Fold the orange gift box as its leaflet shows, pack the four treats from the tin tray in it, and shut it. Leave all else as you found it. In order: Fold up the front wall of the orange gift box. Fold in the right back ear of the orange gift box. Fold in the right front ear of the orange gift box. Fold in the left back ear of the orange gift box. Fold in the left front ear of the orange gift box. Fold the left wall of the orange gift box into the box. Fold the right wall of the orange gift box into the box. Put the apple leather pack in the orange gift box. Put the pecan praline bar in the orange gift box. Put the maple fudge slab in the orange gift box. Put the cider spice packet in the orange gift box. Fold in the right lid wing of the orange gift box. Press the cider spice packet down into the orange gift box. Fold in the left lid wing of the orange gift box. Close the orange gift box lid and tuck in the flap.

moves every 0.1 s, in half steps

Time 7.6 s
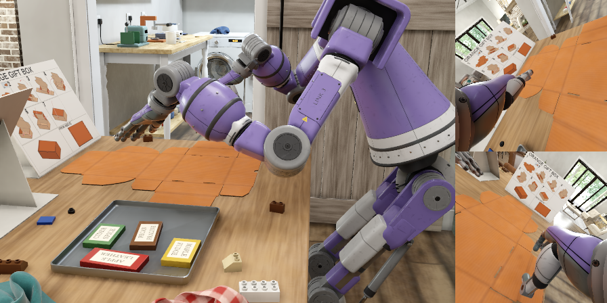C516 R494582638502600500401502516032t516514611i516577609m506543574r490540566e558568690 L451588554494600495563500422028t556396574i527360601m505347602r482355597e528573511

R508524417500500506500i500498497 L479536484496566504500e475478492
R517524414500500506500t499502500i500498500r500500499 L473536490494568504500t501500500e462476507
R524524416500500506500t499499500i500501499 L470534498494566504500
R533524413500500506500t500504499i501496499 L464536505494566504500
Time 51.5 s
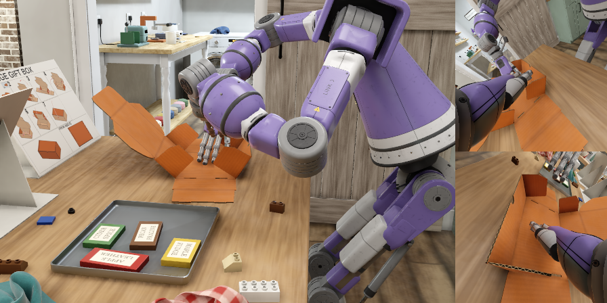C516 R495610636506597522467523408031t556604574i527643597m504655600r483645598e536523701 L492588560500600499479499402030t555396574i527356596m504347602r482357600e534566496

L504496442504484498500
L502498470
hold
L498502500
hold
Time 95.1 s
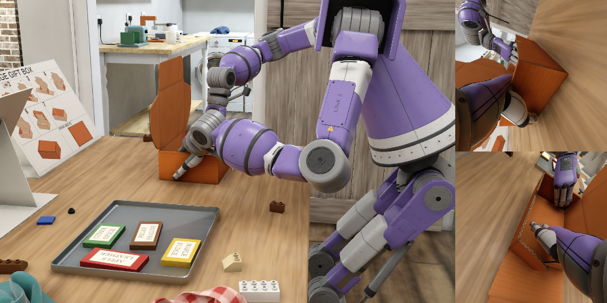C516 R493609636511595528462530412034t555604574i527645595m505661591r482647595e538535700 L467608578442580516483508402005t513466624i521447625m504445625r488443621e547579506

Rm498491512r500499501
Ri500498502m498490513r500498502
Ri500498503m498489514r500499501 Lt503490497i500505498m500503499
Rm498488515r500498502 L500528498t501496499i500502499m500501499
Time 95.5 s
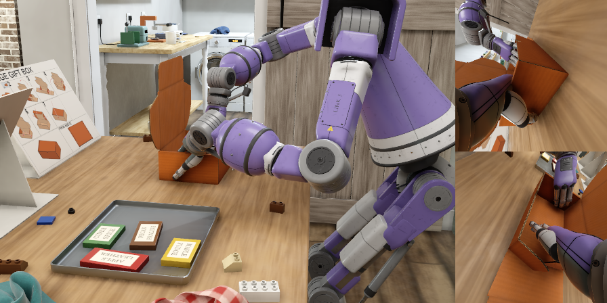C516 R493609636510596527462529412034t556604574i527644596m505660593r482647595e538535700 L467608578442580516484508402005t513466624i521447625m504445625r488443621e547579506

Rm498487516r500497503 L500524498t500501500i500499500m500499500r500499500
Rm498486517 L498522498t500501500i500499500m500499500
Rm498485517r501497503 Lt500502500i500498500m500498500r500498500
Rm498483518 Lt501502500i500498500m500497500r500497500
Rm498482519r501497503 L498522496502504506500t501505500i500494500m500494500r500494500
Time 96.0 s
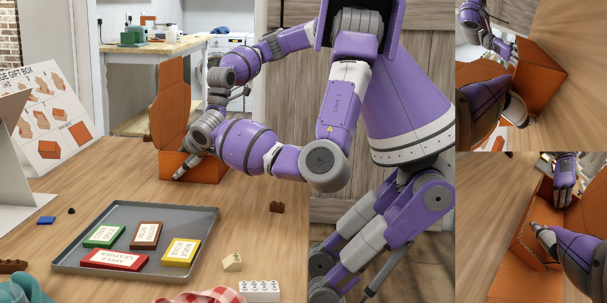C516 R493609635510596527463529412033t556604574i527643597m505659595r482644597e538535700 L467608578442580517483508402009t512469624i521445625m504443625r488442621e547579506

Rm498480521 L498528494502506506500t502508500i500487500m500489500r500491500
Ri500500499m498479521r500497503 L495532490502508506500t502506500r500492500
Rm498478522 Lt501502500
Rm498480520 L495532490
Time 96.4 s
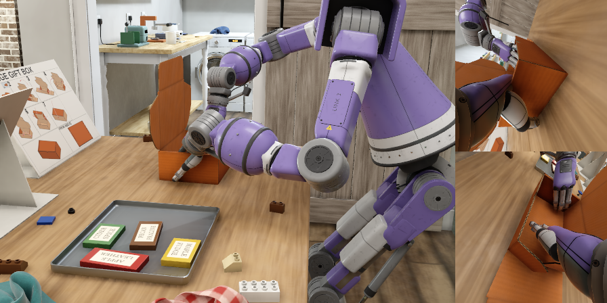C516 R493609635510596527463528412032t556604574i527643597m504658596r482643599e538535700 L467608578443580517482508402028t514476624i521433625m504432625r488432621e546578506

Rm498479521
Rm499478521
Rm499477522r501499501 L495518492505508508500t501500500
Rm499476522 L495506492
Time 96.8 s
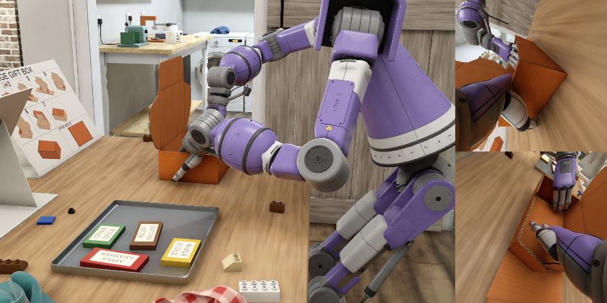C516 R493609635510596527463528412032t556604574i527643597m504658596r482642600e538535700 L467608578444581516482507402028t515475624i521432625m504432625r488431621e546578505

Rm499476523r501500501 L493504492
Rm498475523 L496504494
Rm498475523r500501500
Rm498473523r499503497
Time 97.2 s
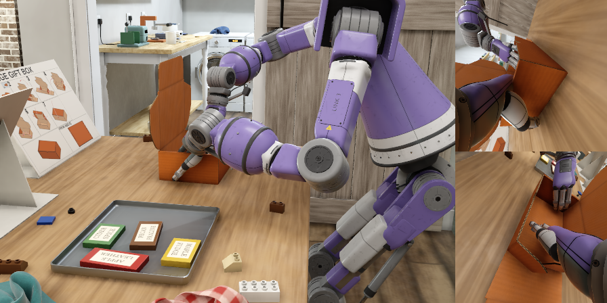C516 R492609635509596526463528411031t556604574i527643597m505657598r483643600e538535700 L467607578442579517481507402028t515475624i521432625m504432625r488431621e547578505

Rm498473524 Lt500499500i500501500m500502500r500501500
Rm498472524 Lt500496500i500504500m500504500r500504500
Rm498471524 Lm500504500
Rm498470525 Lt500496500i500504500m500504500r500504500
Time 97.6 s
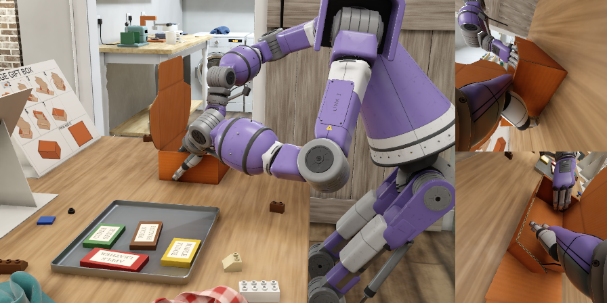C516 R492608635509596526463528411031t556604574i527643597m505656599r482645597e538535700 L466607578441579517481507402022t515472624i521435625m504435625r488434621e547578505

Lt500497500i500504500m500504500r500504500
Lt500497500i500504500m500504500r500504500
Lt500497500i500504500m500505500r500504500
R505520514m497470524 Lt500497500i500504500m500505500r500504500
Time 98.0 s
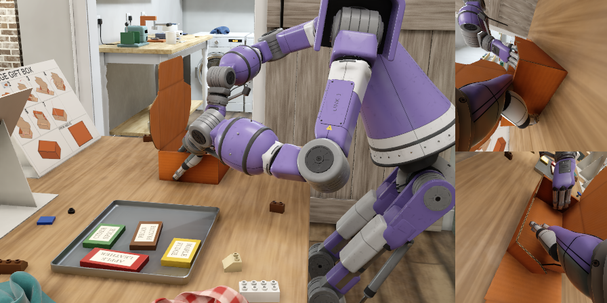C516 R492608635509596526463527411030t556604574i527643597m505655600r482645597e538535700 L466607578441579517481507402013t516469624i521440625m504440625r488439621e547578505

Lt499497500i500504500m500505500r500504500
Lt499497500i500504500m500505500r500504500
Lt500501500i500505500m499500500r500504500
Li500505500r500499500
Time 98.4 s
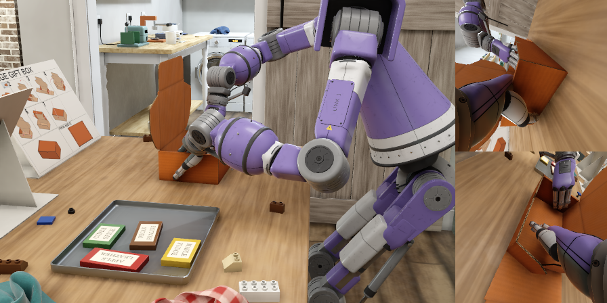C516 R492608634509596526463527411030t556604574i527643597m504655600r482645597e538535700 L467607578442579518481507402008t515467624i521444625m504444626r487443622e547578505

Rm498469524 Li500505500
Lt501485496i499507497m501506498r500502499
Lt503470488i498515492m501510496r500504499
Lt505459478i498523486m501514493r501505498
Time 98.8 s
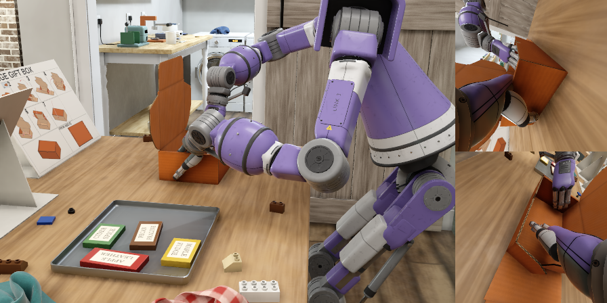C516 R492608634509596526463527411030t556604574i527643597m504655600r482645597e538535700 L467607578442579518481508402004t515465624i520446625m504445625r487443621e547578505

Li499523487r501506498
hold
Li499523488
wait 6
Rm497470523
hold
hold
L496516494t505464481i499520490m502512494
